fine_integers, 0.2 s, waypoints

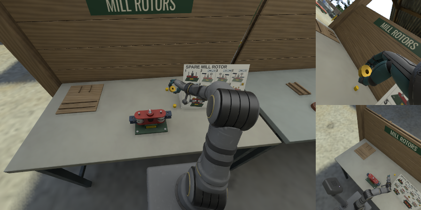R 573 7 178, 47 31 -83, 68 47 56, 33, tips 12 15 105, 18 60 105, 3 61 105. Base. Head -6 49. Camera 18 151 669, 66 -6 -75, -10 -100 0
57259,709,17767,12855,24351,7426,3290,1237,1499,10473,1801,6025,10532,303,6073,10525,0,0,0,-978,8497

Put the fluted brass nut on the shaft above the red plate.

54560,4035,18044,10772,26743,6328,1807,1307,3154,10151,1742,5135,10334,365,5579,10416,0,-8,0,-1005,8487
